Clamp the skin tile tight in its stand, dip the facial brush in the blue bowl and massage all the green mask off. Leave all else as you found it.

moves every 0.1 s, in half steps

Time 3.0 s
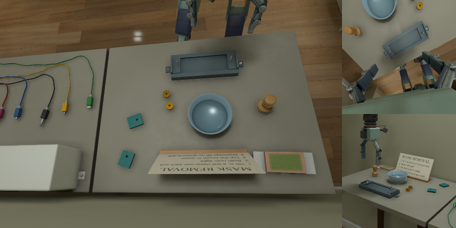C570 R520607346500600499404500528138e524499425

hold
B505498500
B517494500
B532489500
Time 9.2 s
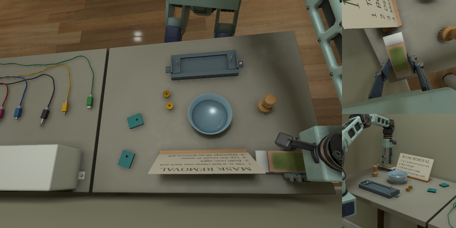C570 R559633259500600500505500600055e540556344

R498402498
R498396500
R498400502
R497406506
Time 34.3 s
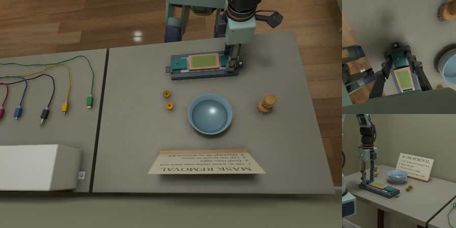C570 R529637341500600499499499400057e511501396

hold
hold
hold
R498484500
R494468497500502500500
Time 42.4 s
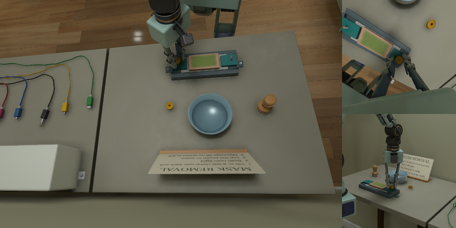C570 R487633342500600500424500435024e501500401

R500504502500608500500
R500504502500608502500
R500504502500608502500
R500504502500608500500
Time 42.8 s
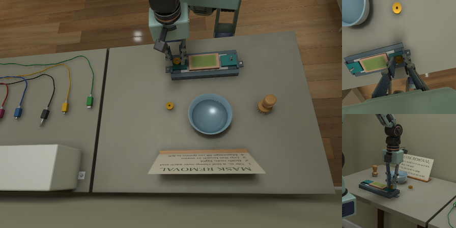C570 R487633342500600499400500510024e503500401

R500504502502606500500
R500504502502606500500
R500504502500608502500
R500504502500606502500
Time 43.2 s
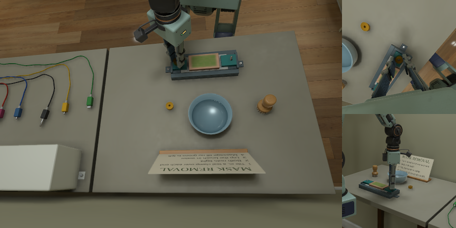C570 R487633342500600499437500578024e504500400

R500504502500608500500
R500504502502608500500
R500504502502608500500
R500504502500606500500
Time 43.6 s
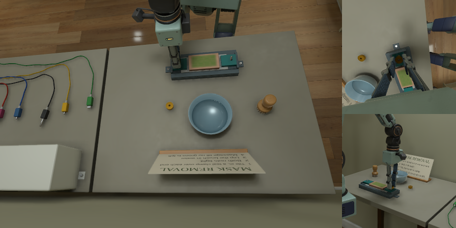C570 R487633342500600500512500599024e505500400

R500504502500606500500
R500504502500606500500
R500504502500606502500
R500504502502604502500
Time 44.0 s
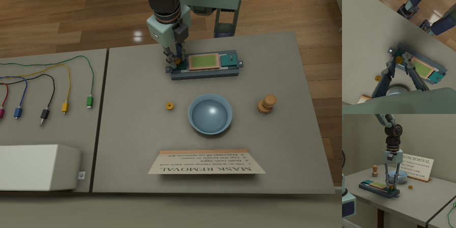C570 R487633342500600500579500561024e507500400

R500504502500588500500
R500504502500566500500
R500504500500538500500
hold
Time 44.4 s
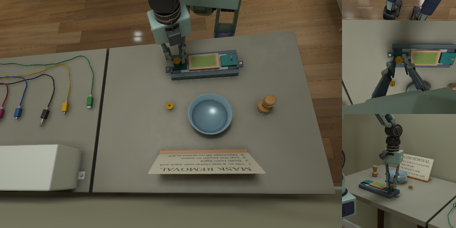C570 R487633342500600499597500525024e508500399

hold
R500504502502474500512
R500504502502446500500
R500502500500422500500
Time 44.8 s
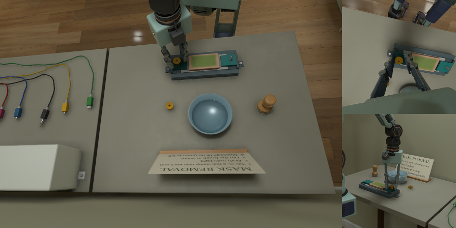C570 R487633342500600500587500550036e507500399

R500500500500402500500
R500500498500394500500
R500500498500392498500
R500498500500392498500
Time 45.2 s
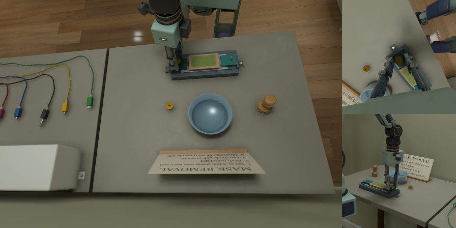C570 R487633342500600500525500597036e506500399

R500500500500394498500
R500500500500392500500
R498500500500392500500
R500500500500392498500
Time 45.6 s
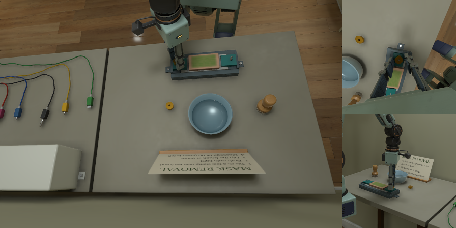C570 R487633342500600500447500585036e504500400

R500500500500392498500
R500500500500392500500
R500500500500392500500
R500500500500390500500
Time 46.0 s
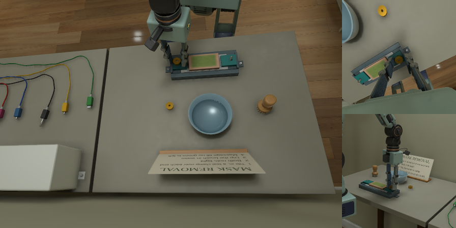C570 R487633342500600500404500528036e503500400

R500500500500394500500
R500500500500392498500
R500500500502392498500e500502498
R500500500500392500500
